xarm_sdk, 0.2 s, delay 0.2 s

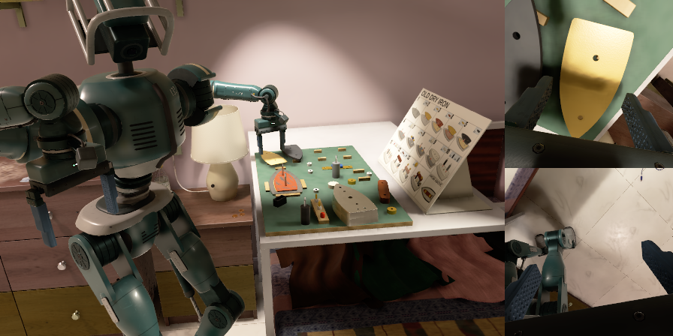R 307 -370 275, 0 0 -100, 0 -100 0, 110. L 95 559 63, 0 0 -100, -58 -82 0, 77. Base. Camera 901 -714 603, -53 76 -38, 83 56 -6
right.set_servo_cartesian([307.0, -369.8, 275.2, 180.0, 0.0, 0.0])
right.set_gripper_position(850)
left.set_servo_cartesian([95.5, 559.5, 63.1, -179.8, 0.0, -35.4])
left.set_gripper_position(594)
base.move(0.0, 0.0, 0.0)

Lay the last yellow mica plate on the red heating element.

right.set_servo_cartesian([307.1, -369.7, 275.2, 179.9, 0.0, 0.0])
left.set_servo_cartesian([95.9, 559.4, 37.2, -180.0, 0.1, -35.4])
